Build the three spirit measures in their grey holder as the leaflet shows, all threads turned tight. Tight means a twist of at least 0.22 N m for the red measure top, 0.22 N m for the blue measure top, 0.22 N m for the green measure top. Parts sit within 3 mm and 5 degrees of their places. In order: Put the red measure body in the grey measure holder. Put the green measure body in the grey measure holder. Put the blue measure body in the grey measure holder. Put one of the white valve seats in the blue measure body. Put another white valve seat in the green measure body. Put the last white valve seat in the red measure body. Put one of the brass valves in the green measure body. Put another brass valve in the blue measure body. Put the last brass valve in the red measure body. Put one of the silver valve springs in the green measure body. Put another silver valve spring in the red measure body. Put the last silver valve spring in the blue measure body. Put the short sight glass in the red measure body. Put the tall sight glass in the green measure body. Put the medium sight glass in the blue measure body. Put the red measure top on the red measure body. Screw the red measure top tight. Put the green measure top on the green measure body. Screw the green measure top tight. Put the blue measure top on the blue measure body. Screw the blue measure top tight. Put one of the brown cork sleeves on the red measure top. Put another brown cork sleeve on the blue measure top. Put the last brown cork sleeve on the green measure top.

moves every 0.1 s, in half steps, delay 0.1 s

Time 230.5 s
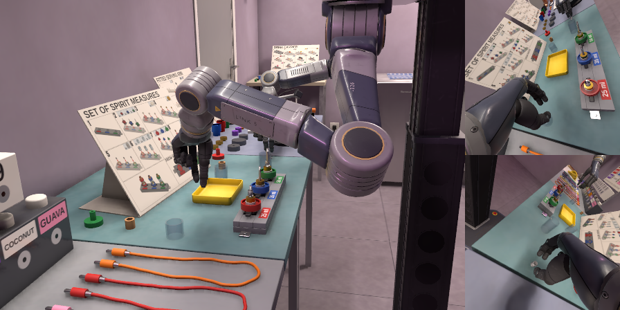C516 R530599613500600500475500403024t515527625i524567626m507566625r490540566l479539560e608533635 L481576473500600500527500404020t515471624i523435625m507436625r490460566l478460559e547549410

R502524500
R502516500
R502510500
hold
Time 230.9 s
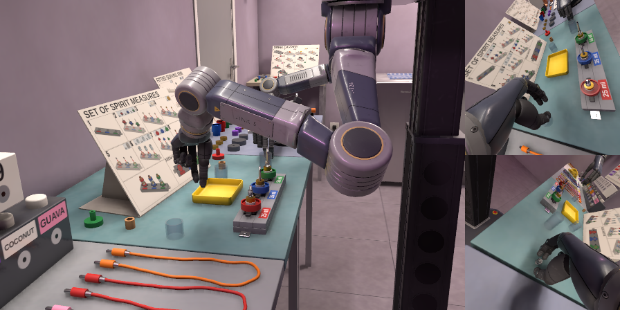C516 R530605613500600500474500403024t515527625i524567626m507566625r490540566l479539560e607536634 L481576473500600500527500404020t515471624i523435625m507436625r490460566l478460559e547549410

hold
Rt500505500i500494500m500496500
Rt500506500i500493500m500495500
Rt500506500i500493500m500495500
Rt500505500i500493499m500495500
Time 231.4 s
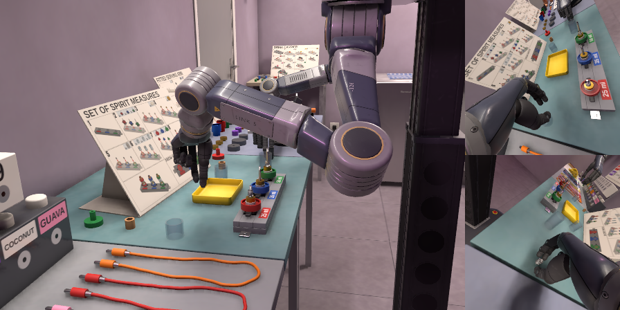C516 R530605613500600500474500403015t515531625i524561626m507562625r490540566l479539560e607536634 L481576473500600500527500404020t515471624i523435625m507436625r490460566l478460559e547549410

Rt500505500i500493500m500495500
Rt500505500i500493500m500495500
Rt500500499i500499500m500494500
Rt500503499i499497498m500499499
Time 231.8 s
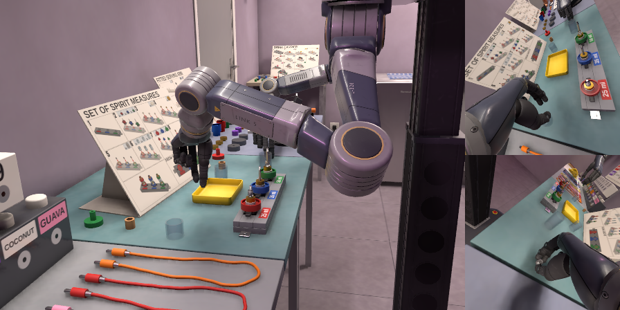C516 R530605613500600500474500403007t515535625i524556627m507558626r490540566l479539560e607536634 L481576473500600500527500404020t515471624i523435625m507436625r490460566l478460559e547549410

Rt501508498i499495498m499498499r500500499l500500499
Rt502513497i499493498m499498498r500500497l500500497
R502498498t502511497
R502494498m500496498r500500497
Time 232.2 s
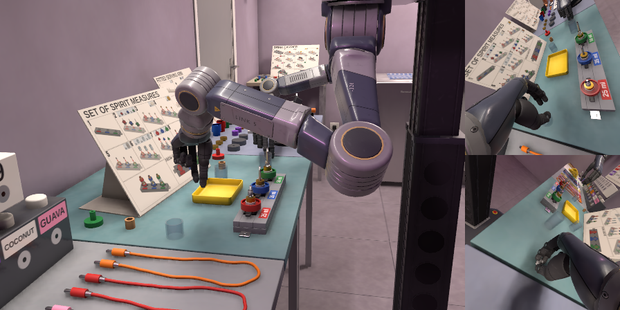C516 R530605613500600500474500403004t515536625i525555626m506557625r490540564l479539558e607536634 L481576473500600500527500404020t515471624i523435625m507436625r490460566l478460559e547549410

R502486500t501508497r500500497l501501498
R502478500m500495498l501501498e500484508
R502474500r500500497l501501498
R502474500r500501497l500500498
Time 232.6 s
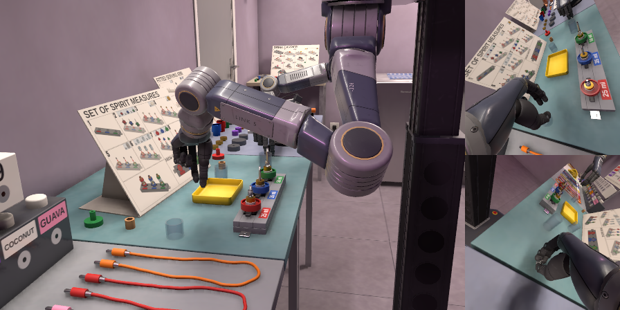C516 R530602613500600500474500403003t515537624i525554626m506557625r490540561l479540556e607534634 L481576473500600500527500404020t515471624i523435625m507436625r490460566l478460559e547549410

R502476498
Rm500496498r500501497l500500498
hold
hold
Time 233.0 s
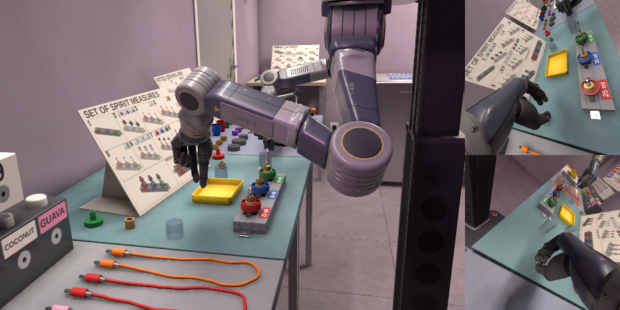C516 R530598613500600500474500403003t515537624i525554626m506556625r490541558l479540553e608532635 L481576473500600500527500404020t515471624i523435625m507436625r490460566l478460559e547549410

R493488484r500501499l500501498
R486476467502500500500
R479470449
R473468435t501508498r499501499e471492512
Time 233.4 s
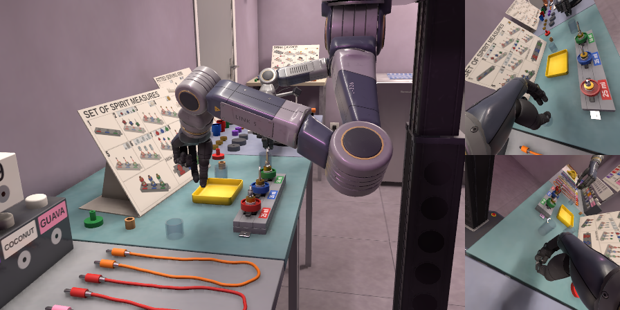C516 R528594608500600500474501403003t515537624i525554626m506556625r490542557l478541551e606532636 L481576473500600500527500404020t515471624i523435625m507436625r490460566l478460559e547549410

R468466422500498502500e459494512
R467464412e450498511
R469466405e444500509
R473470403e438500507
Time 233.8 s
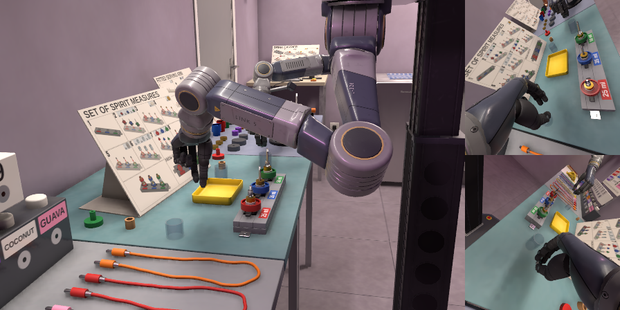C516 R521587590500600501475501403003t515536624i525554626m506556625r490542556l478541551e595531639 L481576473500600500527500404020t515471624i523435625m507436625r490460566l478460559e547549410

R479474401e434500503
R483476401e430502500
R487480399e424504494
R489484398e419506488
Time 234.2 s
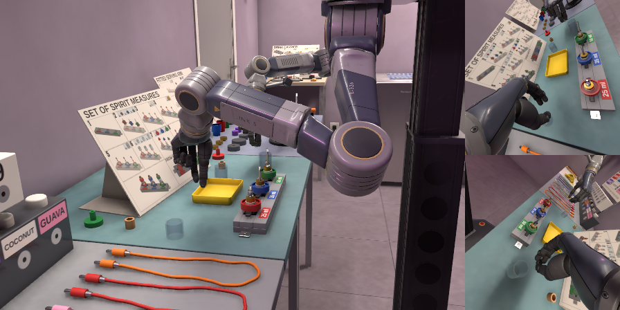C516 R516582571500600501475501403003t515536624i525554626m506556625r490542556l478541551e583530639 L481576473500600500527500404020t515471624i523435625m507436625r490460566l478460559e547549410

R491486398498502500500e415506480
R493486396t501510497i498494498r500501500e410506473
R497484398t501511497e408504465
R503480398t501512496i498493497m500495498
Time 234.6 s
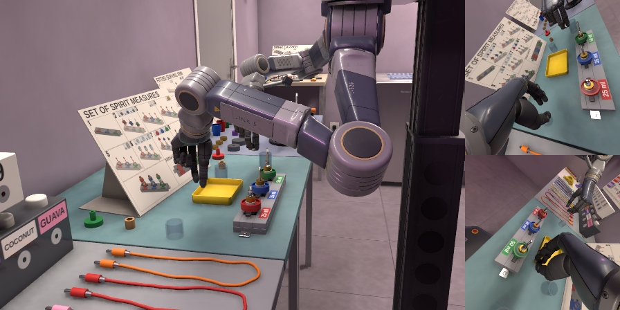C516 R513579548500600501475501403003t515536624i525554626m506556625r490542556l478541551e564531635 L481576473500600500527500404020t515471624i523435625m507436625r490460566l478460559e547548410

R507480400
R509482401
R508486414m500494497
R508492427e441498445
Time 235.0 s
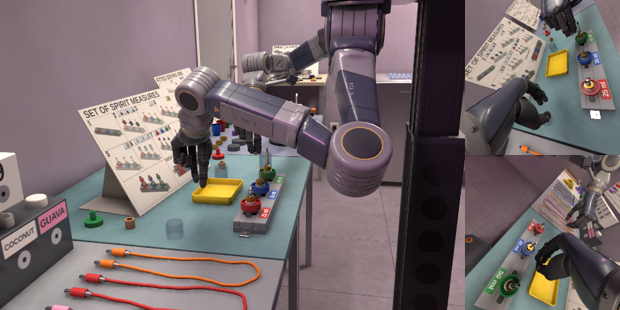C516 R514574523500600501475501403003t514537624i525554626m506557625r490543556l478541551e540533620 L481576473500600500527500404020t515471624i523435625m507436625r490460566l478460559e547549410

R507504450
R504512470
R505512488t502507498i498495498m500496498
R504510500
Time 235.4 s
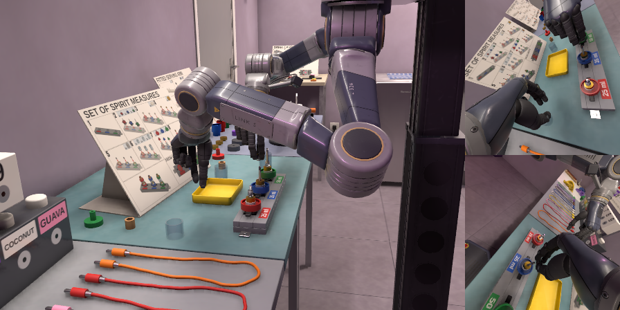C516 R515576513500600500475501403003t514537624i525553626m506557625r490543556l478541551e534533614 L481576473500600500527500404020t515471624i523435625m507436625r490460566l478460559e547549410

R502508502
R502506502
hold
hold
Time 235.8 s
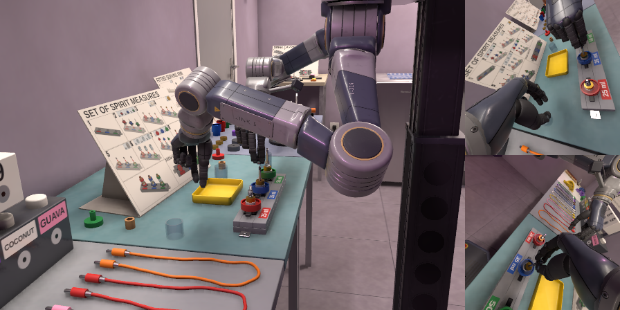C516 R515577513500600500475500403004t515536624i524554626m507557625r490543556l478541551e535534614 L481576473500600500527500404020t515471624i523435625m507436625r490460566l478460559e547549410

hold
Rt501509497i498494498
hold
R504500502
hold
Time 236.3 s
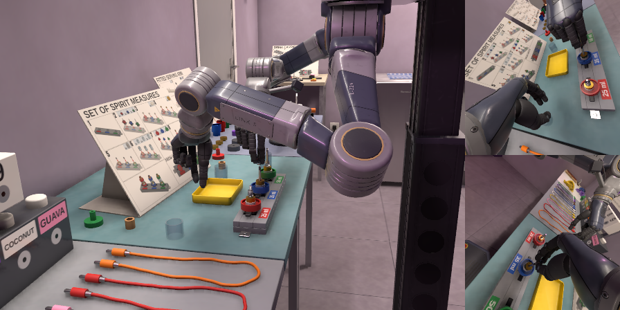C516 R515578513500600500475500403004t515537624i524554626m507557625r490543556l478541551e535534614 L481576473500600500527500404020t515471624i523435625m507436625r490460566l478460559e547549410

R504498502
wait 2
R502500502
R502502502
R502504502
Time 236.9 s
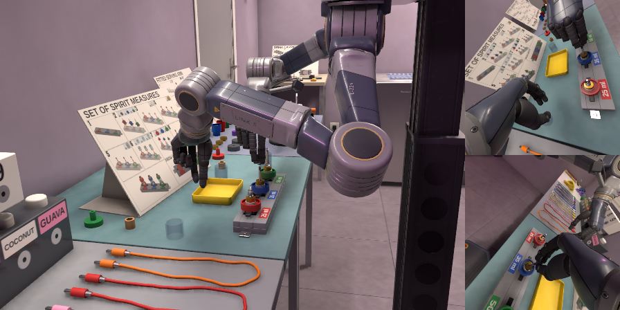C516 R515578513500600500475500403004t515537624i524554626m507557625r490543556l478541551e535534614 L481576473500600500527500404020t515471624i523435625m507436625r490460566l478460559e547549410

R502504502
R502504502
R502504500
R502504500
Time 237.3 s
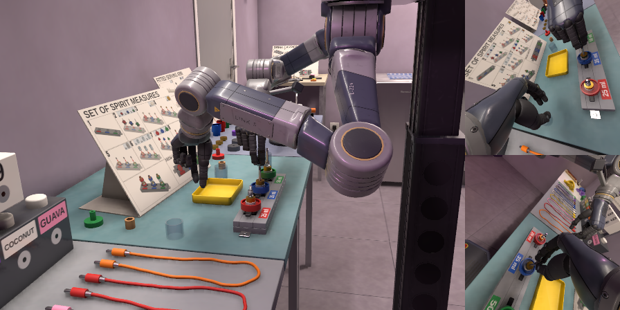C516 R515579513500600500475500403004t515537624i524554626m507557625r490543556l478541551e536535614 L481576473500600500527500404020t515471624i523435625m507436625r490460566l478460559e547549410

R504504502
R504506502
R502508502
R502510502
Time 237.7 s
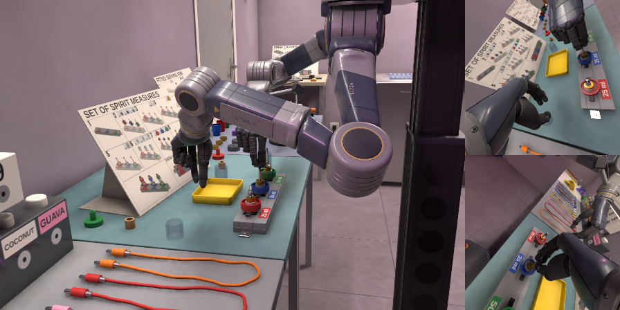C516 R515580513500600500475500403004t515537624i524554626m507557625r490543556l478541551e536536614 L481576473500600500527500404020t515471624i523435625m507436625r490460566l478460559e547549410

R502510500
R502510500
R504510502
R504510502
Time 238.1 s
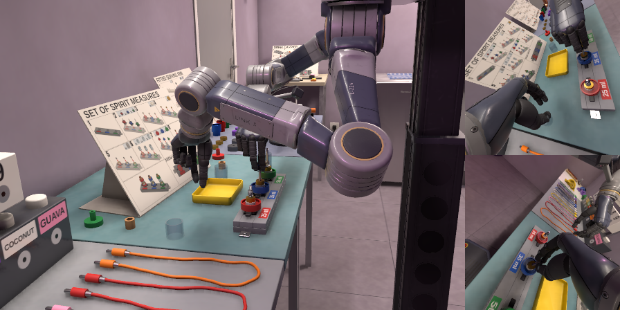C516 R515583513500600500475500403004t515537624i524554626m507557625r490543556l478541551e537537614 L481576473500600500527500404020t515471624i523435625m507436625r490460566l478460559e547549410

R502510500
R502510500
R502510502
R502510502
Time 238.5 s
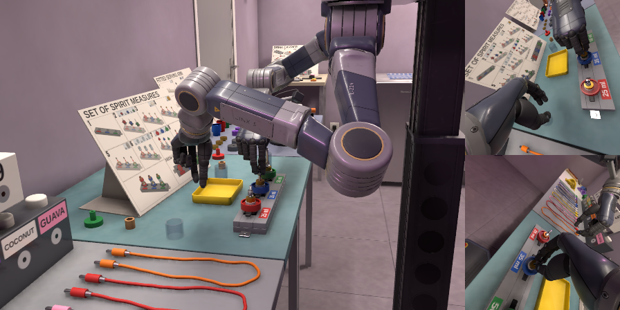C516 R515585513500600500475500403004t515537624i524554626m507557625r490543556l478541551e537538614 L481576473500600500527500404020t515471624i523435625m507436625r490460566l478460559e547549410

R502510502
R502510502
R502508500
R502506500
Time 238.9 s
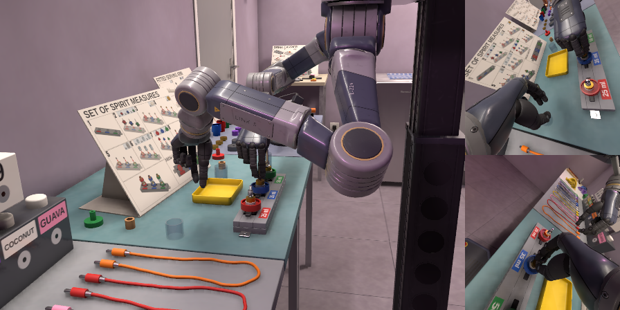C516 R515587513500600500475500403004t515537624i524554626m507557625r490543556l478541551e538539614 L481576473500600500527500404020t515471624i523435625m507436625r490460566l478460559e547549410

hold
R502502502
Rt500504499i499497499m500498499
Rt501500500i500499500m500499500
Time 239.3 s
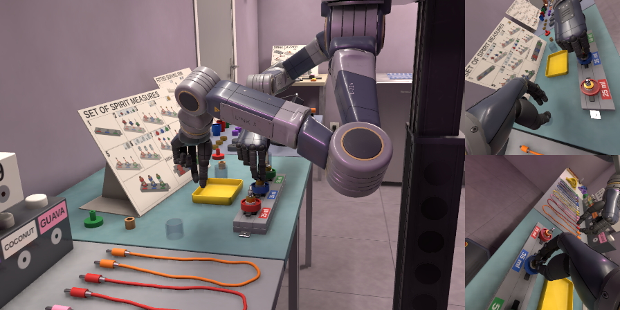C516 R515588513500600500475500403004t515537624i524554626m507557625r490543556l478541551e539540614 L481576473500600500527500404020t515471624i523435625m507436625r490460566l478460559e547549410

Rt500498500i500502500m500502500
Rt500497500i500503500m500503500
Rt500497500i500504500m500504500
Rt500494500i500510500m500507500r500499502l500499501
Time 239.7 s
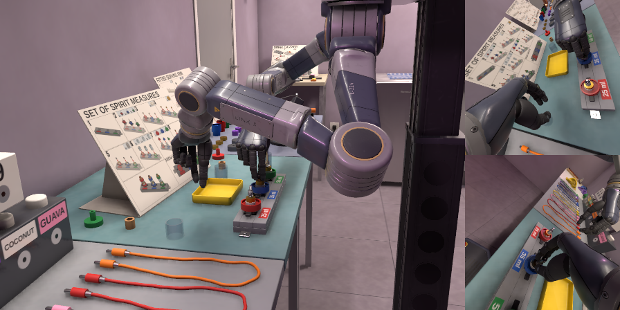C516 R515588513500600500475500403009t515534624i524556626m507559625r490543556l478541551e539540614 L481576473500600500527500404020t515471624i523435625m507436625r490460566l478460559e547549410

Rt500496500i499508500m500505500r500500504l501497503
Rm500503500r500498506l501498505
Ri500501500r500499503
Rr500497504
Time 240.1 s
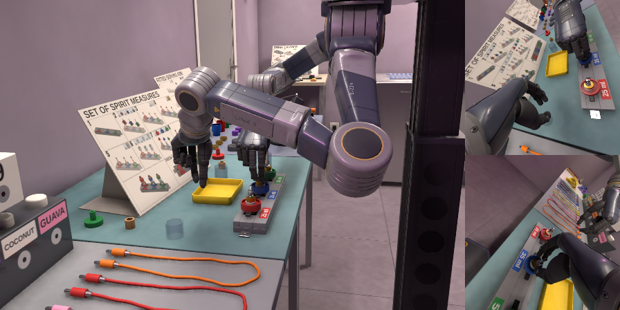C516 R515588513500600500475500403020t515530624i524565626m507565625r490542561l479539555e539540614 L481576473500600500527500404020t515471624i523435625m507436625r490460566l478460559e547549410

Rr500498503l500501503
Rr500499503
Rr500500502l500500503
hold
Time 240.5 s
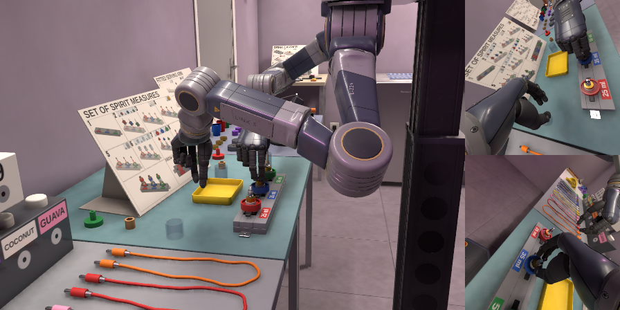C516 R515588513500600500475500403020t515529624i524564626m507565625r490540565l478540559e539540614 L481576473500600500527500404020t515471624i523435625m507436625r490460566l478460559e547549410

Rr500500501
R504490500 L498500500500502500500t500509500i500491500m500491500
R504472502e488480503 L492504500500506500500t500516500i500484500m500484500
R502458502e484474503 L482512499500510500500
R502454502 L472522497500516500500t500509500
